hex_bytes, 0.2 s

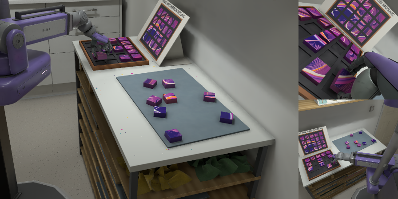R -209 756 1760, 0 100 0, 93 0 38, 45, tips 14 17 122, 23 78 123, 6 77 123, -8 29 64, -17 31 57. Base. Camera 827, 3 50 87, 100 -5 0

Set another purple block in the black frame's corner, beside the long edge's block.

82B7D8840800800800AD9800800800800800800800800800800800800800800800800800800
